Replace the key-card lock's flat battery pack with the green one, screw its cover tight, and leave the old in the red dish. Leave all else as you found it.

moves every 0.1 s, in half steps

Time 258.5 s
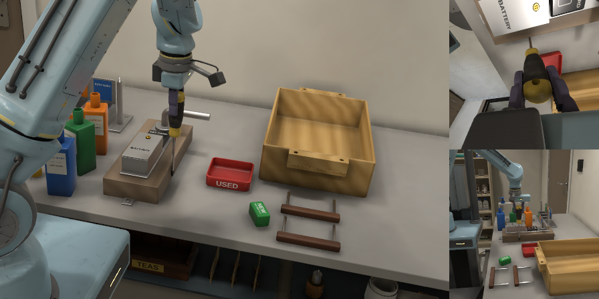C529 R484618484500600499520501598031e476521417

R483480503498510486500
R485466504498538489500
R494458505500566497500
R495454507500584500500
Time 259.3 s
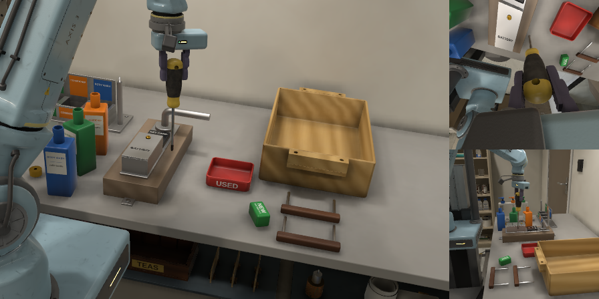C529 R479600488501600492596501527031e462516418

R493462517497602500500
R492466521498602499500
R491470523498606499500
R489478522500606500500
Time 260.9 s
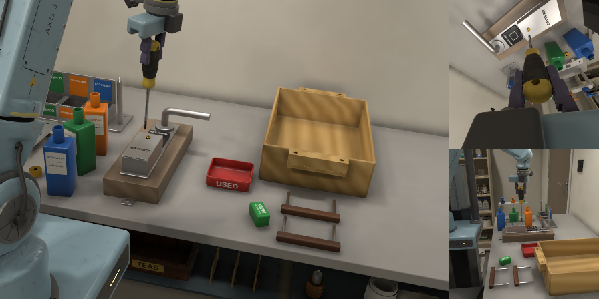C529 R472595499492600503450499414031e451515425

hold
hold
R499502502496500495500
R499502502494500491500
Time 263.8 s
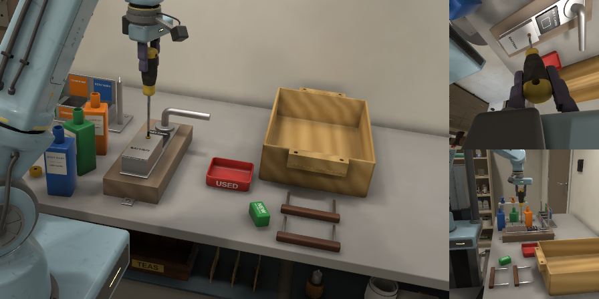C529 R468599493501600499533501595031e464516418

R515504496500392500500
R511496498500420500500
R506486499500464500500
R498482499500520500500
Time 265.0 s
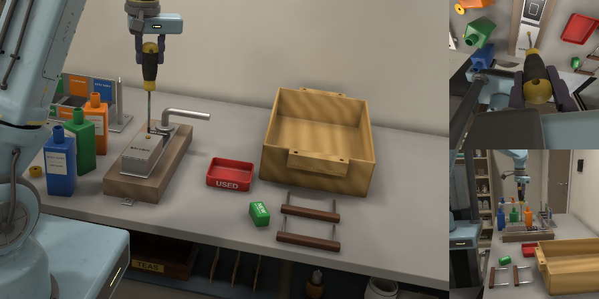C529 R466596496500600496599501515031e459516421

R502500514500608500500
R505500513500608500500
R508500513500610500500
R508500513498610499500
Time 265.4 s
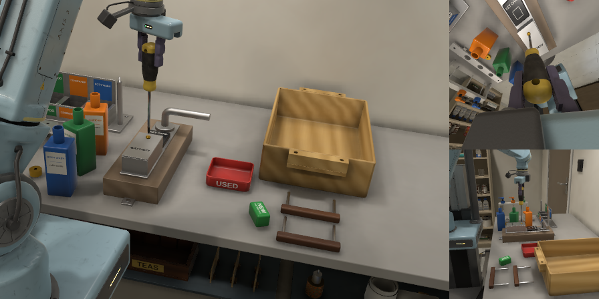C529 R467596499498600497578500438031e456516424

R511498508498608499500
R514500508500610500500
R515500503500608500500
R514500500500610500500
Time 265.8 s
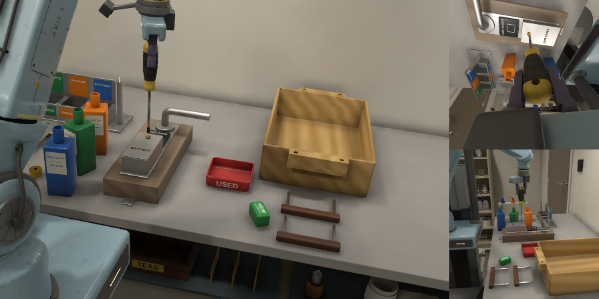C529 R470596500497600499507499400031e453516426

R514500498500610500500
R513500495500612500500
R513500492498610499500
R511498488498606499500
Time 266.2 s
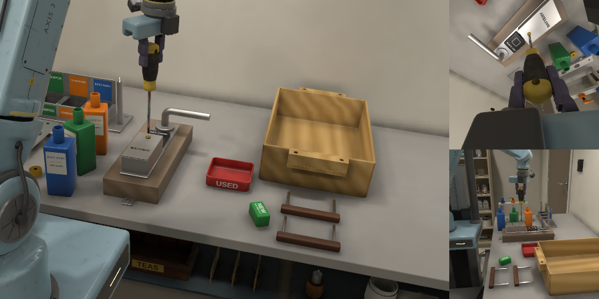C529 R473596499498600501431499428031e449516426

R506498487500606500500
R505500486500606500500
R502500487500600500500
R501500491500564500500
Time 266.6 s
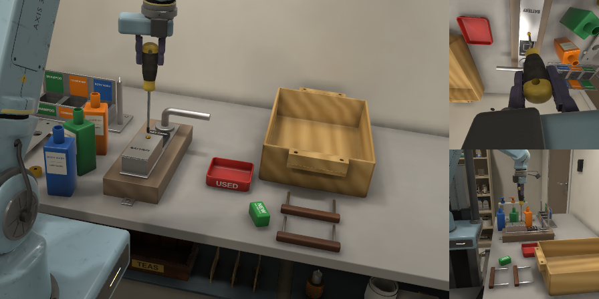C529 R474596496499600502400499494031e445514425

R501498496500524500500
hold
hold
R500512500
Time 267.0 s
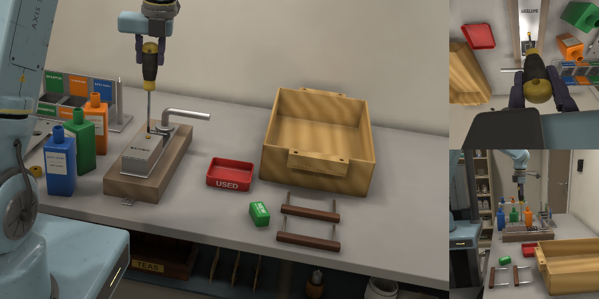C529 R474596496499600502400499499031e444514424

R500524500499492502500
R500520507500456500500
R499506512502416501500
R497504515502396501500
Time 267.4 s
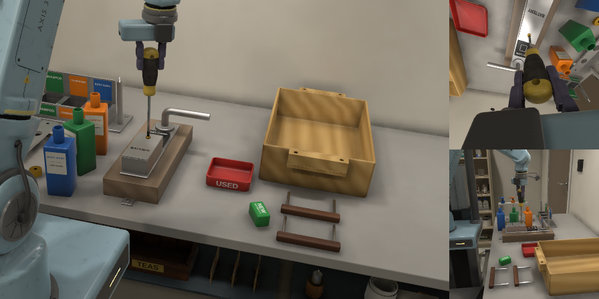C529 R474599497498600501409498458031e447515426

R492504514502394501500
R489504512502392501500
R489504509502390501500
R485504507502388501500
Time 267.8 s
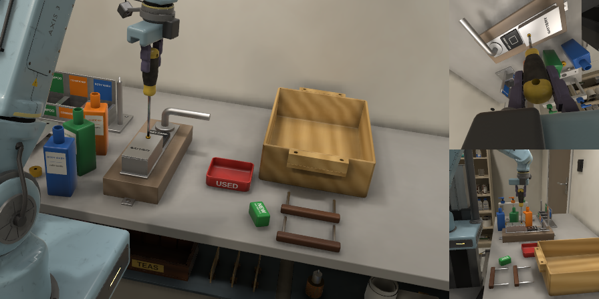C529 R472599500497600500469499405031e451516426

R485504504502388501500
R484504501499388502500
R484504498499390502500
R485504494500390503500
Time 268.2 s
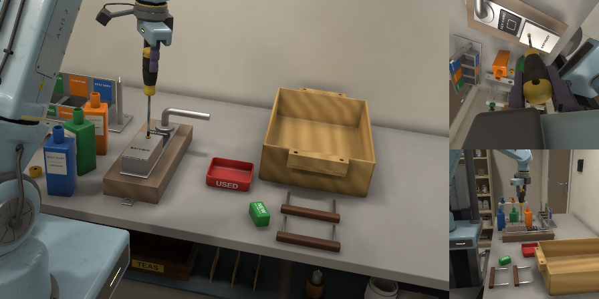C529 R468599500498600498549499413031e455517426

R487504491500388503500
R488504489499386502500
R490504486500388500500
R494504484500388500500
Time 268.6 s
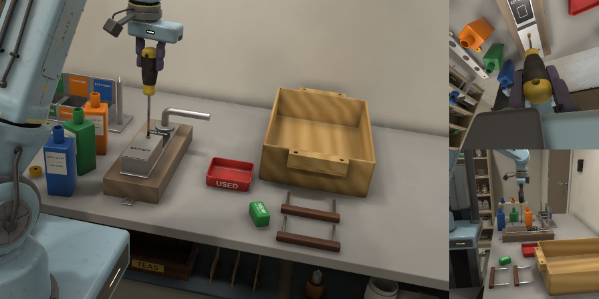C529 R466599497499600498598500478031e458517423

R499504484499388502500
R502504484499388502500
R503504485500392500500
R506504485500392500500
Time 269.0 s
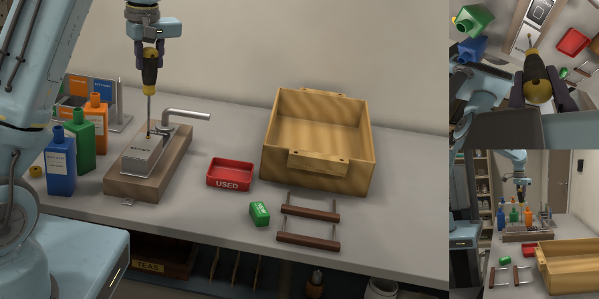C529 R466599494501600498582501557031e461516420

R511504488499392502500
R513504489499394502500
R513504492500394500500
R513504495500394500500
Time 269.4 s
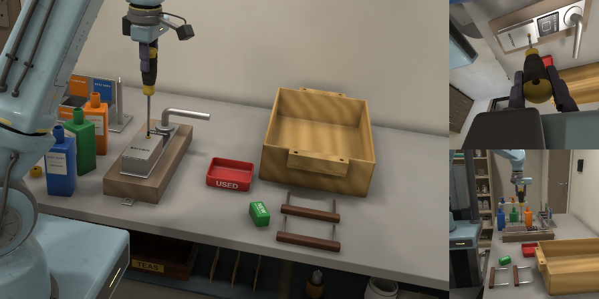C529 R469599492501600500517500599031e467517417

R514498498500412500500
R508488499500454500500
R500480500498506499500
R492486501498560499500
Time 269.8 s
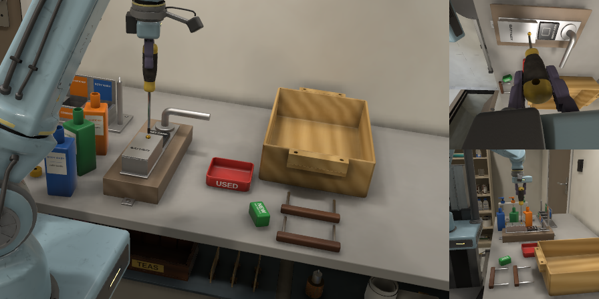C529 R470596492501600499499501600031e469517415

R488496504500594500500
R487498505501604498500
R487498508500604497500
R490500510498604499500
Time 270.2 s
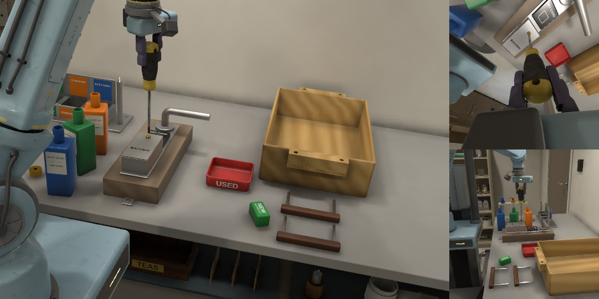C529 R467596494501600498570501572031e463516417

R492500511500606500500
R495500514500604500500
R497498515500604500500
R501500516498606499500
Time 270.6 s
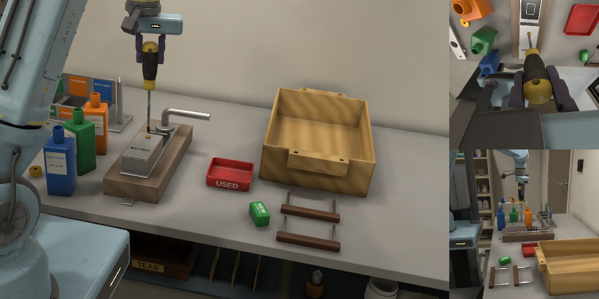C529 R466596497499600497600501500031e459516421

R504500512498608499500
R505500513500610500500
R509500511500610500500
R512500511500610500500
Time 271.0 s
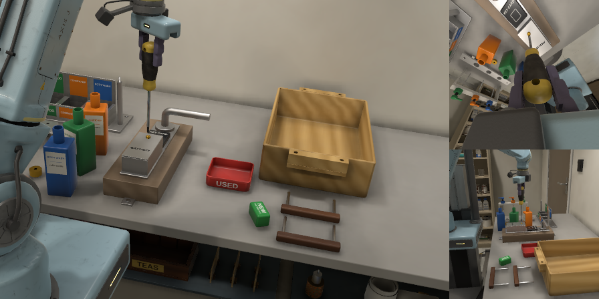C529 R468596499497600498568500426031e456516424

R514500508498610499500
R515500503497610500500
R514500500500608500500
R514500498500610500500
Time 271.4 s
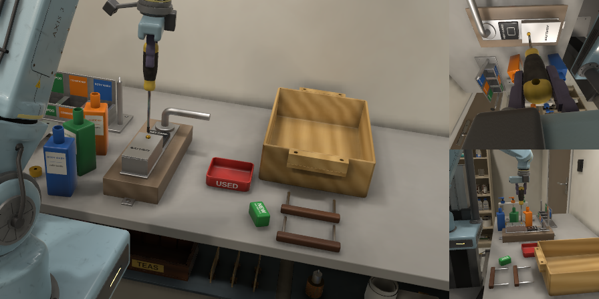C529 R471596500497600499491499400031e453516426

R513498495500610500500
R513500492498610499500
R510500490498608499500
R508500489500606500500
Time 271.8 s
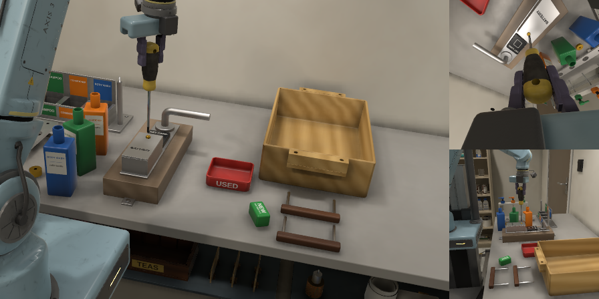C529 R473596498498600501420499440031e449515425

R506498487500606500500
R503498485500604500500
R500500490500574500500
R501500496500532500500
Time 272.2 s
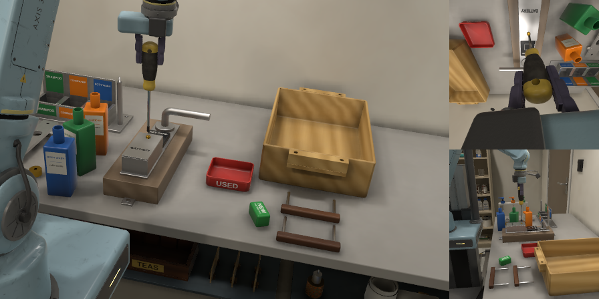C529 R474596496499600502400499498031e445514424

hold
hold
R500512500
R500522500499492502500
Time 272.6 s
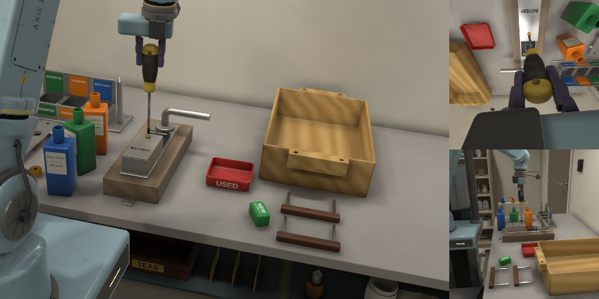C529 R474598496499600502400499498031e445514425

R499516504499456502500
R497504510502416501500
R495502514502396501500
R492502514500394500500
